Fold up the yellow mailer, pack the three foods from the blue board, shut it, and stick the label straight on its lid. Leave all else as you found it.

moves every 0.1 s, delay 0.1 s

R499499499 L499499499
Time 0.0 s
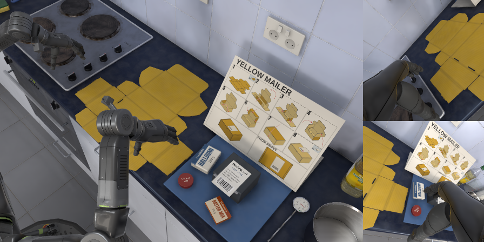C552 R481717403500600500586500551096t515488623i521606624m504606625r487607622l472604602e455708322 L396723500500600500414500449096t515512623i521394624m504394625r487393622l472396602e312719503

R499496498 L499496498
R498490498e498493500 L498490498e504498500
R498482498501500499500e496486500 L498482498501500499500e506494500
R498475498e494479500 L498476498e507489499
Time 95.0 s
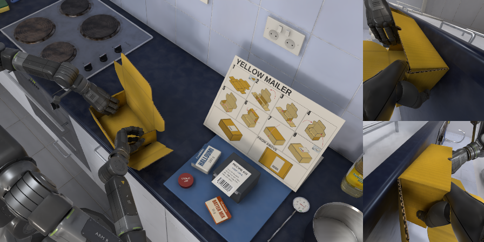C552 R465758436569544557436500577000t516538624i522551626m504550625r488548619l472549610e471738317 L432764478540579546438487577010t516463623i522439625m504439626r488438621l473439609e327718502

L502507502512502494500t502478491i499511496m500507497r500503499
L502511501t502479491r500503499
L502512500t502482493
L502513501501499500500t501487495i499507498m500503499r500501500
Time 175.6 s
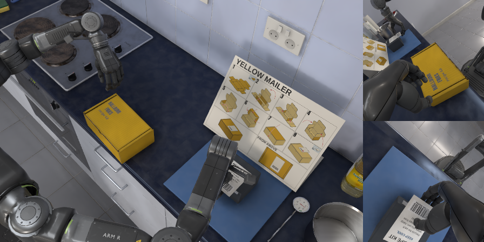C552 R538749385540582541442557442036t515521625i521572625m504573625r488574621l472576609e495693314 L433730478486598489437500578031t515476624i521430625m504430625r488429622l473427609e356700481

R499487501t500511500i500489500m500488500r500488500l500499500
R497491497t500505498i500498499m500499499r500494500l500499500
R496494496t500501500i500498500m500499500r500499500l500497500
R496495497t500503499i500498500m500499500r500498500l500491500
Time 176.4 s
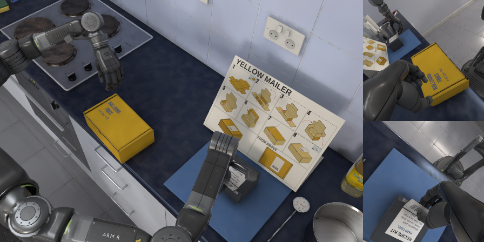C552 R537744384540582541442557442007t516537623i521558625m504560625r488560621l472563610e496692315 L433730479486598489437500578031t515476624i521430625m504430625r488429622l473427609e356700482

Rt499498501i500501500m500499500
Rt499499501i500499500m500497500r500498500l500496500
Rt499500501i500498501m500496501r500495500l500494500
R498499500t500504500m500495500l500494500
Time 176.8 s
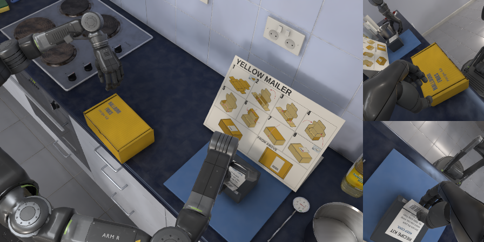C552 R537744384540582541442557442007t515536624i521558625m504558625r488559622l472560610e495692314 L433730478486598489437500578031t515476624i521430625m504430625r488429622l473427609e356700482

Ri500496500m500495500r500495500l500494500
Rt500504500i500495500m500495500r500495500
Rt500504500m500496500
Rt501505498i500498499m500499499r500496500l501497500
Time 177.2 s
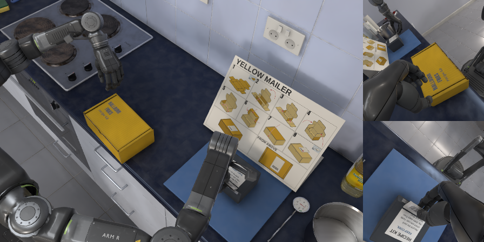C552 R537744384540582541442557442000t515539625i521553626m504553626r488553622l472554610e495692314 L433730478486598489437500578031t515476624i521430625m504430625r488429622l473427609e356700481

Rt501512495i499496497m500498498
Rt502516493i499493496m500497497
hold
Ri499491497m501495498r500498500l500499499
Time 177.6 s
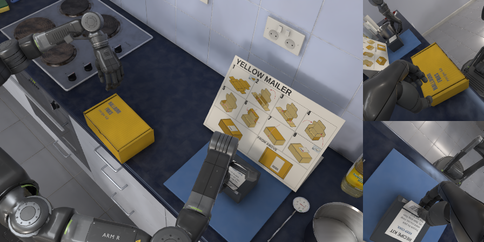C552 R537744384540582541442557442000t515542623i521553625m504554625r488550622l473551610e495692314 L433730479486598489437500578031t515476624i521430625m504430625r488429622l473427609e356700481

Rm501494498
Rr500499500
hold
L498499500
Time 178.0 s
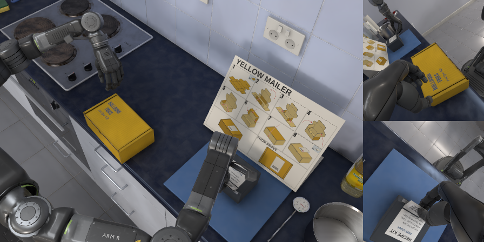C552 R537744384540582541442557442000t515542623i520553625m504553625r488548622l473550609e495692314 L433730478486598489437500578031t515476624i521430625m504430625r488429622l473427609e356700482

hold
R498498501
hold
hold
